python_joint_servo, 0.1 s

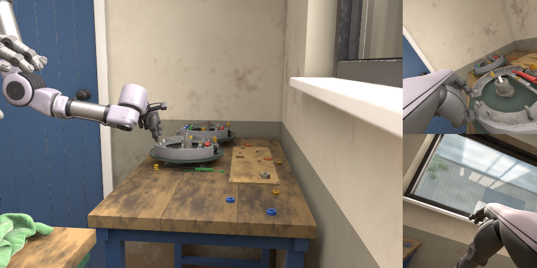R joints -37 8 140 6 -20 19, 381 -256 310, 70 26 -67, 71 -17 68, 96, tips 15 -12 123, 26 105 124, 5 106 125, -16 106 122, -40 102 103. L joints 5 1 76 -57 -82 109, 438 435 106, 15 36 -92, 12 -93 -34, 12, tips 15 -28 124, 22 -65 126, 5 -44 74, -11 -40 66, -27 -38 59. Torso joints 618. Base. Camera 716 -780 346, -10 98 -19, 99 10 0
right.servo_j([-0.649, 0.143, 2.449, 0.102, -0.346, 0.327])
right.gripper.move(0.096)
right.move_thumb(0.015, -0.012, 0.123)
right.move_index(0.026, 0.105, 0.124)
right.move_middle(0.005, 0.106, 0.125)
right.move_ring(-0.016, 0.106, 0.122)
right.move_little(-0.040, 0.102, 0.103)
left.servo_j([0.086, 0.026, 1.324, -0.999, -1.438, 1.894])
left.gripper.move(0.012)
left.move_thumb(0.015, -0.028, 0.124)
left.move_index(0.022, -0.065, 0.126)
left.move_middle(0.005, -0.044, 0.074)
left.move_ring(-0.011, -0.040, 0.066)
left.move_little(-0.027, -0.038, 0.059)
torso.move(0.618)
base.move(0.000, 0.000, 0.000)

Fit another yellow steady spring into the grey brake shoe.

right.servo_j([-0.649, 0.142, 2.450, 0.104, -0.346, 0.325])
left.servo_j([0.056, -0.029, 1.380, -0.936, -1.515, 2.127])
left.gripper.move(0.011)
left.move_middle(0.005, -0.044, 0.073)
left.move_ring(-0.011, -0.040, 0.065)
